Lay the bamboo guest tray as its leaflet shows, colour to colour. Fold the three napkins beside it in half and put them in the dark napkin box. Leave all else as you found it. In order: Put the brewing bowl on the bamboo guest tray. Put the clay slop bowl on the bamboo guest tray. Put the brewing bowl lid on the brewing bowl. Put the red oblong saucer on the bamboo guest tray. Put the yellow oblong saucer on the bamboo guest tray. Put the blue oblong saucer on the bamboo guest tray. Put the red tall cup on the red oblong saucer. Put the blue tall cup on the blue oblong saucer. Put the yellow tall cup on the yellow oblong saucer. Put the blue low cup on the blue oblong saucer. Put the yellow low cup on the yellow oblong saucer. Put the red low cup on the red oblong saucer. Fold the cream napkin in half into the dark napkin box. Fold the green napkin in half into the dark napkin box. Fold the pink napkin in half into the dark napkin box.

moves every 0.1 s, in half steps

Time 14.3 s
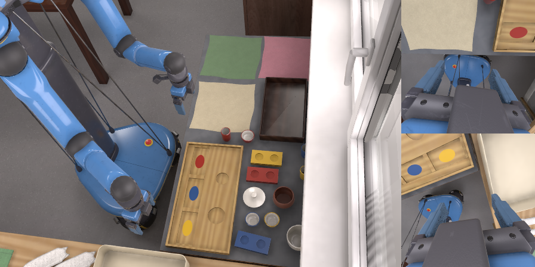C558 R407825373500600500467500405094e355791428 L439830490500600500467500405094e382797542

hold
B501500501
B505498502
B511497505
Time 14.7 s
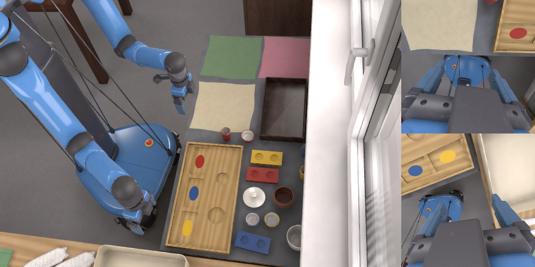C558 R408824373500600500468500405094e356791428 L439830490500600500468500405094e383797541

B516495507
B520494509
B524493511
B528492513
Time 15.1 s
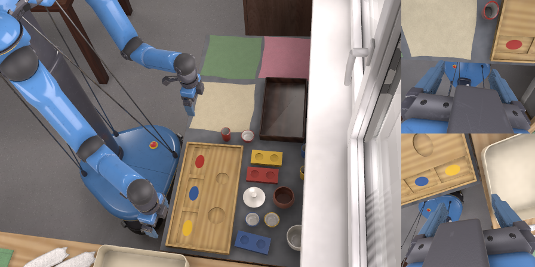C558 R421825369500600500471500404094e366791424 L449830488500600500471500404094e390797538

B531491515
B533490516
B534490516
B535490516
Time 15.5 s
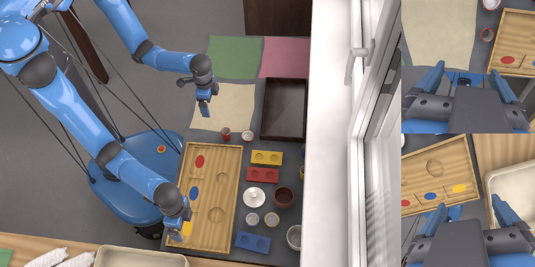C558 R441825365500600500475500403094e382791417 L463830485500600500476500403094e401797532

R500500500 B536490516
B535490516
B533490516
B530491515
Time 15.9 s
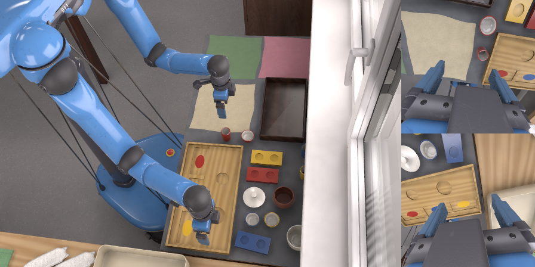C558 R462825362500600500480500402094e401791411 L478830483500600500480500402094e413797526

B528492513
B525493511
B520494509
B515495507
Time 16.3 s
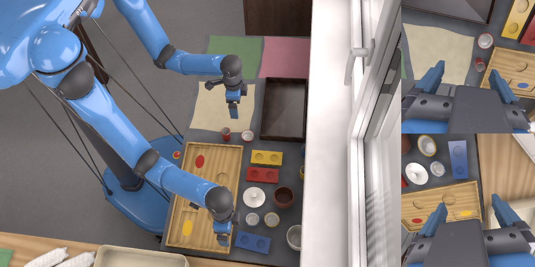C558 R475825360500600500483500401094e414791407 L487830481500600500484500401094e422797523

B511497505
B506498503
hold
hold
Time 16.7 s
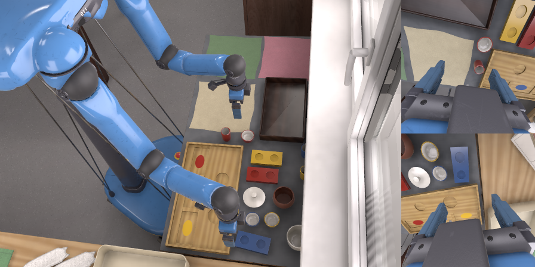C558 R478825360500600500484500401094e417791406 L489830481500600500484500401094e425797522

hold
hold
hold
hold
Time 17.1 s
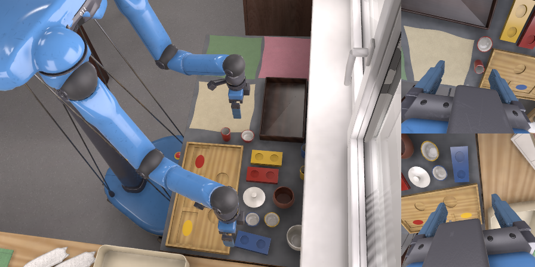C558 R478825360500600500484500401094e417791406 L489830481500600500484500401094e425797522

R500510500e500510500 L500510500e500510500
R498524500e500526500 L498524500e500526500
R498540500e500538500 L498540500e500538500
R500548500e498542502 L500548500e498542502
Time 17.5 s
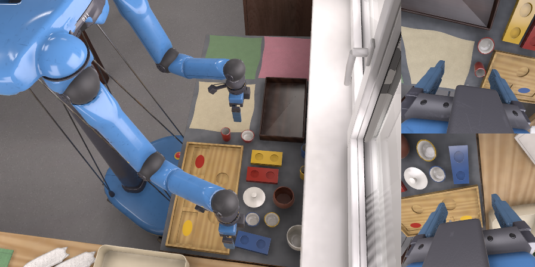C558 R478832360500600500484500401094e417796406 L489837481500600500484500401094e425802522

R500548500e498542502 L500548500e498542502
R500544500e500540500 L500544500e500540500
R500538500e500540500 L500538500e500540500
R500528500e502540498 L500528500e502540498
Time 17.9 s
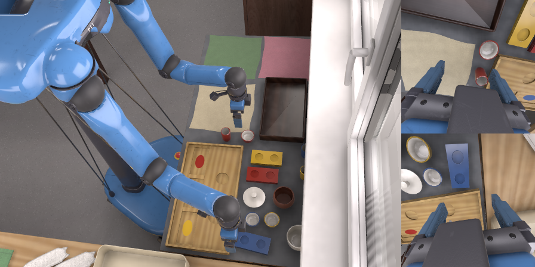C558 R478842360500600500484500401094e417806406 L489847481500600500484500401094e424811522

R500512500e504526498 L500514500e504526498
hold
hold
hold
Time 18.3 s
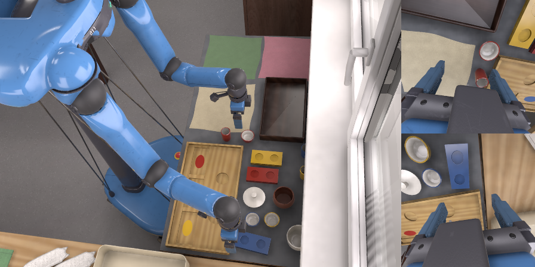C558 R478842360500600500484500401094e417809406 L489848481500600500484500401094e425814522

hold
R502502502 L498500502500502500500
R504502502 L496498504498504498500
R508502502500500498500 L494498504496508496500
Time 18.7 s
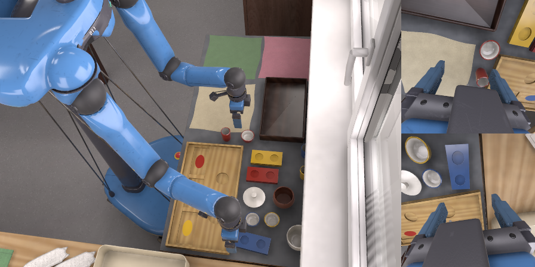C558 R479843360500600500484500401094e417809406 L489847482501600499482499402094e424814522

R512502501500500496500 L490500507496512496500
R516504501500500494500 L487498511496516496500
R520506503498500494500 L485496513494520494500
R524506503498500494500 L483498513492524492500
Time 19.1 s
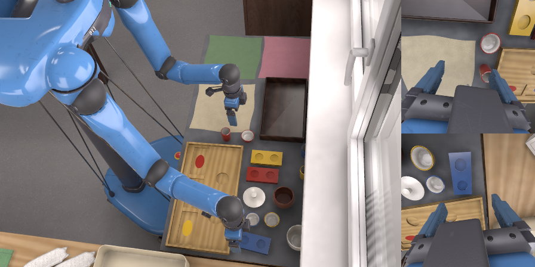C558 R483844361504600499484500401094e418809406 L486847484505600494468496405094e420816526

R528508504500500492500 L481498515490528493500
R534510504499500490500 L479496517490528493500
R538510504497500488500 L479496515489528491500
R540510504497500488500 L479496515489528491500
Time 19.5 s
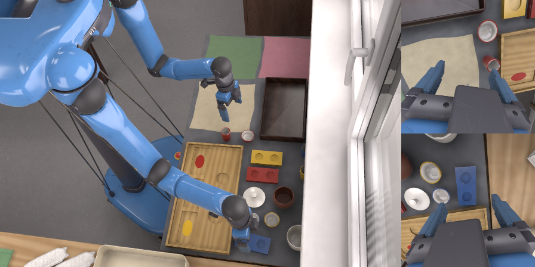C558 R491846361512599498484500401094e420808406 L481846488509598484448491415094e411818531

R544512505499500486500 L479496515489528491500
R546514505499500486500 L479498515490528493500
R546512505497500486500 L479498515490528493500
R546512505497500486500 L479496517489528491500
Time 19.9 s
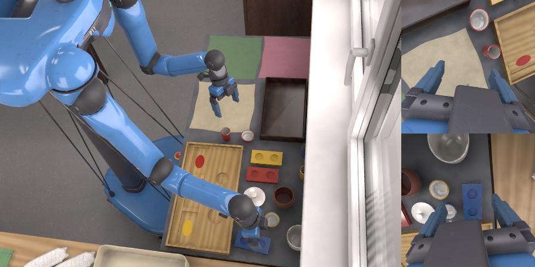C558 R501849362522598497484500401094e422807406 L476845491510596474430488430094e403818536

R546512505497500486500 L477496515489528491500
R542510506497502488500 L477496515492528492500
R538510504499502488500 L477496515492528492500
R534508504499500490500 L477496515489528491500
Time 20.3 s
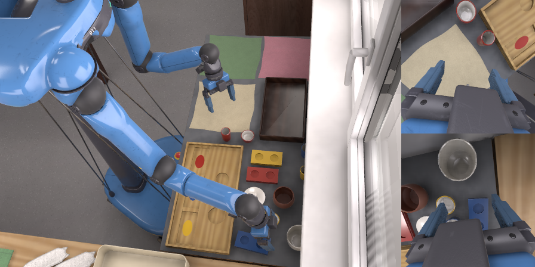C558 R510852363530595495483500401094e424806407 L471845495510593464416489448094e395818539

R530508504498500492500 L477496515489528491500
R526506503498500492500 L477496517490528493500
R522506501500500492500 L477496517490528493500
R518504501500500494500 L477496515489528491500
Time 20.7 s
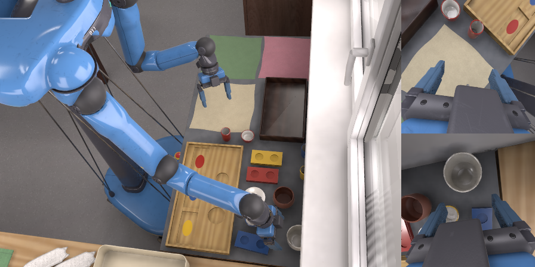C558 R516853364535593494483500401094e426805407 L466844498507589455406491468094e389817539

R512502503500500496500 L475496515489528491500
R508500502 L477494515490528493500
R506502502500500498500 L477496515492528492500
L479496515492526492500
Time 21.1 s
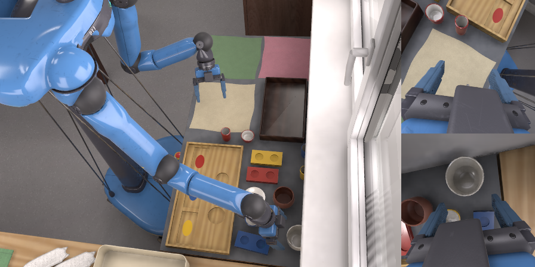C558 R518854364537593494483500401094e427805407 L461843502502585447401496490094e384816538

R500500500 L481496513492522494500
L484498509494518494500
L486498507496514496500
L490498507498508498500
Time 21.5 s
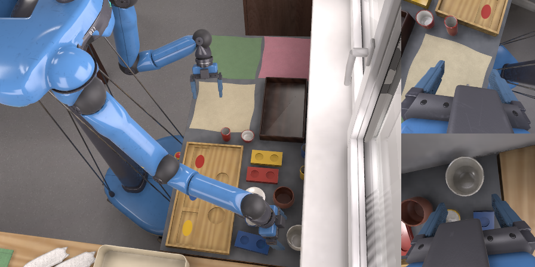C558 R518854364537593494483500401094e427805407 L458842504498582443400500503094e382816536

L496500504498504498500
hold
hold
hold
R504502500
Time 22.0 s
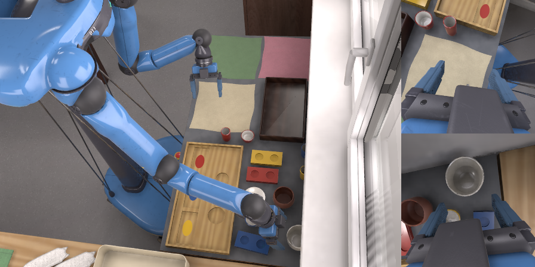C558 R518854364537593494483500401094e427805407 L458842504498582442400500504094e382816536

R508506500
R518512497
R526518495
R532522494
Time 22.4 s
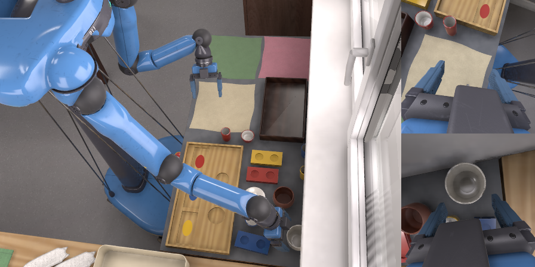C558 R522857363537593494483500401094e430803405 L458842504498582442400500504094e382816536

R536524494
R538526494
R536526494
R532522496
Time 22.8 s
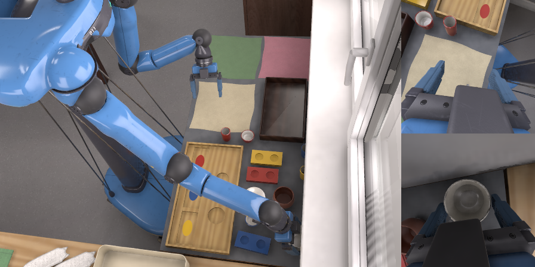C558 R531863362537593494483500401094e438796402 L458842504498582442400500504094e382816536

R528518496
R520512497
R512506497
R504502500
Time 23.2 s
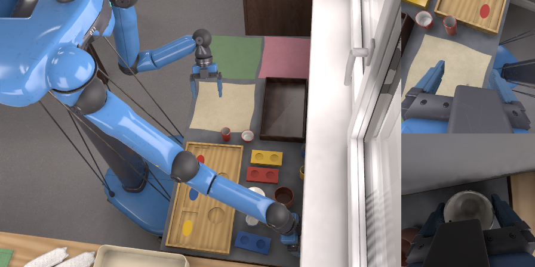C558 R535866361537593494483500401094e444789400 L458842504498582442400500504094e382816536

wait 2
R500500500
hold
R500500500500500500497
hold
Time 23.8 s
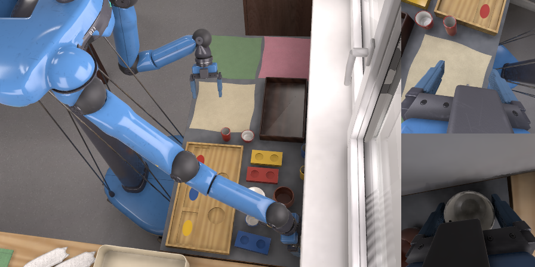C558 R535866361537593494483500401094e445789400 L458842504498582442400500504094e382816536

hold
hold
R500498500500500500497
hold
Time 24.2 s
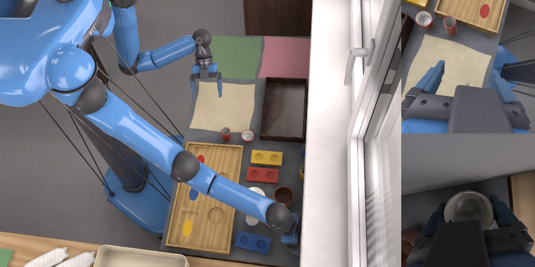C558 R534866361537593494483500401088e445789400 L458842504498582442400500504094e382816536

R500500500500500500497
hold
R500500500500500500497
hold
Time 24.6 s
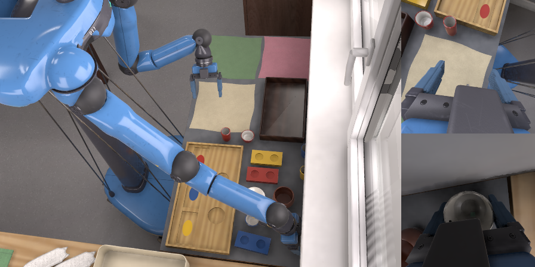C558 R535866361537593494483500401082e445789400 L458842504498582442400500504094e382816536

R500500500500500500497
hold
R500498500500500500497
R500498500500500500497
R500498500500500500497
hold
R500498500500500500497
hold
R498492500
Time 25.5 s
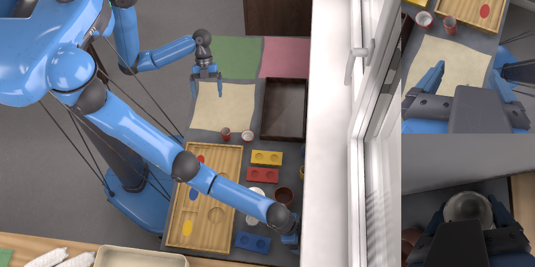C558 R535866361537593494483500401081e445789399 L458842504498582442400500504094e382816536

R496484500
R492474502
R488462505
R477458511
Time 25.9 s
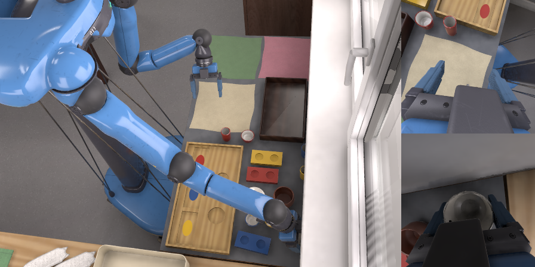C558 R532859362537593494483500401081e441793401 L458842504498582443400500504094e382816536

R465458518
R452460529
R442460537
R437472550
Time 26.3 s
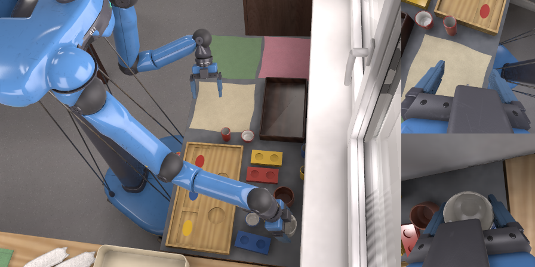C558 R521850369537593494483500401081e430803407 L458842504498582443400500504094e382816536

R437486560
R438498564
R440502566
R440502566
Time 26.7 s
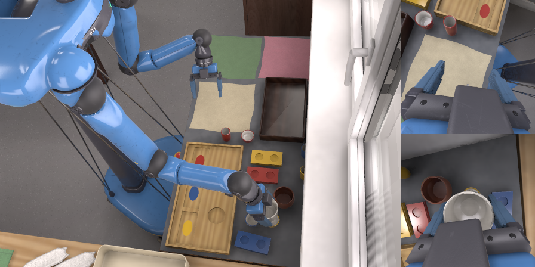C558 R508850383537593494483500401081e416812416 L458842504498582442400500504094e382816536

R440502568
R440502568
R440502566
R440502566
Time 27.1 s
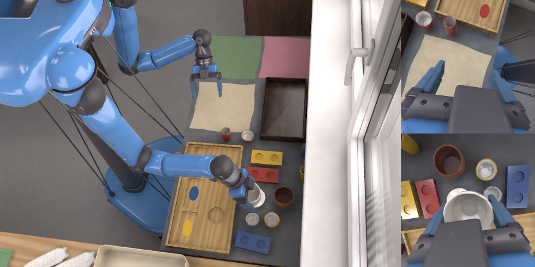C558 R494850398537593494483500401081e401817425 L458842504498582442400500504094e382816536

R440502566
R440502566
R440502566
R442502563
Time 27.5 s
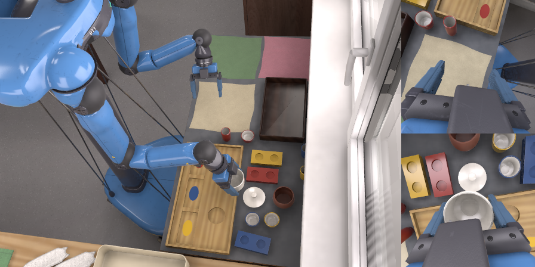C558 R481850413537593494483500401081e386818430 L458842504498582442400500504094e382816536

R445504561
R453512551
R464524538
R477534525
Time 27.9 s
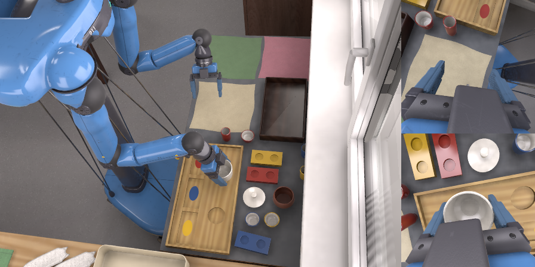C558 R472854423537593494483500401081e373818431 L458842504498582442400500504094e382816536

R489538513
R494530506
R496520504
hold
